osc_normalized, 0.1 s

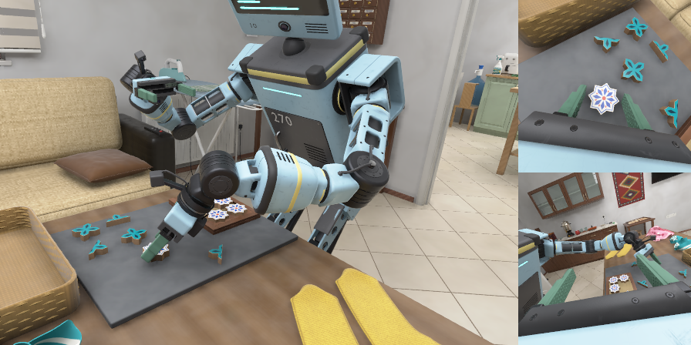R 506 -79 283, -8 99 -7, 100 7 -6, 110. L 707 214 35, 42 -44 -79, -72 -70 0, 65. Base. Camera 975 820 442, -62 -70 -35, -76 65 6

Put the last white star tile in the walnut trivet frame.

[0.000, 0.000, 0.000, 0.000, 0.000, 0.000, -1.00, -0.001, -0.001, -0.002, 0.000, 0.000, 0.000, 0.04, 0.000, 0.000, 0.000]
